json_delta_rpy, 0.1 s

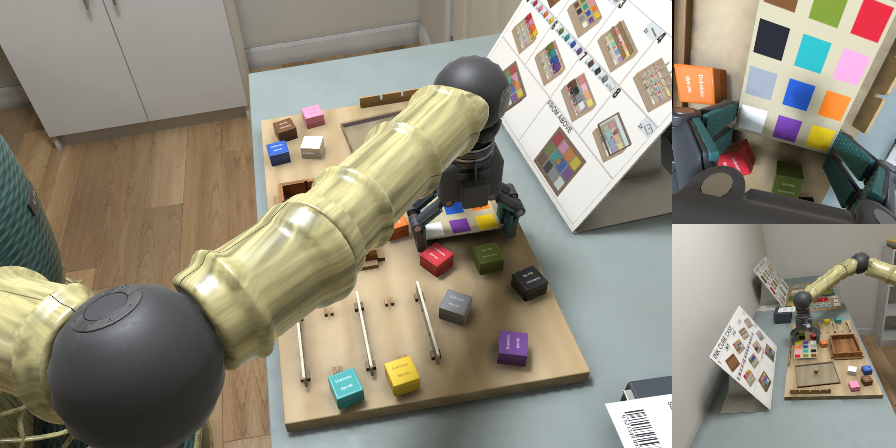R 794 -313 31, -1 0 -100, 98 -19 0, 112. Camera 499 -866 691, 15 69 -71, 95 -30 -10

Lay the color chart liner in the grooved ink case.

{"arm": {"position": {"x": -0.1, "y": 0.7, "z": 0.3}, "grip": 0.90}}
